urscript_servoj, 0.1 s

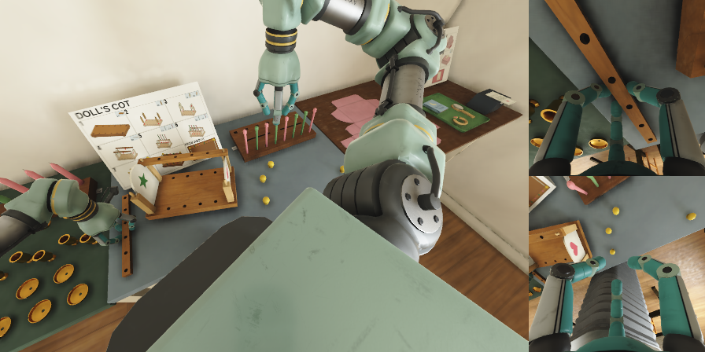R joints 118 74 -90 124 -120 137 -12, 339 -369 322, 0 0 -100, -97 -23 0, 38, tips 0 -27 147, 23 13 146, -23 13 147. L joints 77 25 -96 79 -127 91 -81, 554 138 15, 0 0 -100, -34 -94 0, 24, tips 0 24 147, 13 -10 146, -17 -11 145. Torso joints 363. Base. Head -46 54. Camera 76 -54 608, 40 -42 -81, -72 -70 0
servoj([2.0555, 1.2961, -1.5771, 2.1592, -2.0950, 2.3858, -0.2095]) # right
rq_move(187) # right
set_thumb([0.000, -0.027, 0.147]) # right
set_index([0.023, 0.013, 0.146]) # right
set_middle([-0.023, 0.013, 0.147]) # right
servoj([1.3395, 0.4352, -1.6818, 1.3720, -2.2108, 1.5824, -1.4146]) # left
rq_move(211) # left
set_thumb([0.000, 0.024, 0.147]) # left
set_index([0.013, -0.010, 0.146]) # left
set_middle([-0.017, -0.011, 0.145]) # left
set_torso([0.363])
set_base([0.000, 0.000, 0.0000])
set_head([-0.7990, 0.9479])

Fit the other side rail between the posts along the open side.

rq_move(186) # right
set_middle([-0.024, 0.013, 0.147]) # right
servoj([1.3741, 0.4442, -1.6797, 1.3985, -2.1996, 1.6156, -1.4005]) # left
rq_move(238) # left
set_thumb([0.000, 0.019, 0.145]) # left
set_index([0.011, -0.006, 0.145]) # left
set_middle([-0.015, -0.009, 0.144]) # left
set_base([0.000, 0.000, 0.0002])
